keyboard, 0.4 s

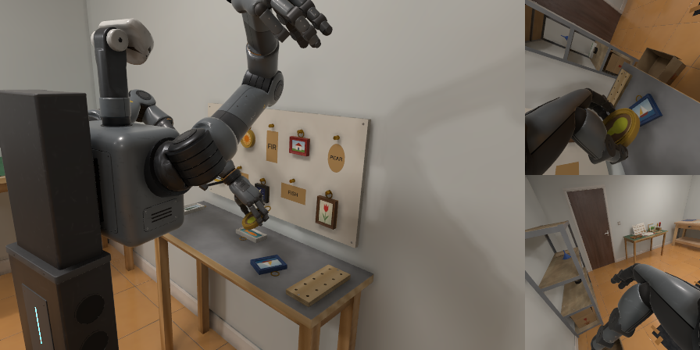R 70 -66 580, 70 71 6, 9 1 -100, 96, tips 17 -10 123, 29 104 124, 6 104 124, -13 40 66. L -17 438 1086, 32 89 33, -67 -3 74, 58, tips 17 -9 124, 27 -84 125, 6 -83 125, -13 -42 57. Base. Camera 596, 1 26 96, 100 -2 0

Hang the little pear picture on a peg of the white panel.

L> d62 r65 s16 i10 q1 l12 x15
